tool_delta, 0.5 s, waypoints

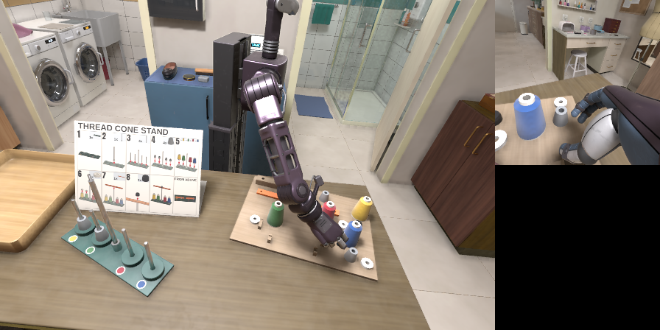R 285 580 450, 41 86 31, 59 0 -80, 38, tips 12 14 104, 20 65 105, 5 64 105, -8 34 55, -18 33 50. Base. Camera 1516, 5 61 79, 100 -7 0

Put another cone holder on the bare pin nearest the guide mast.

R525553538483507525501t500500500i500500500m500500500r500500499l500500500 B500500500
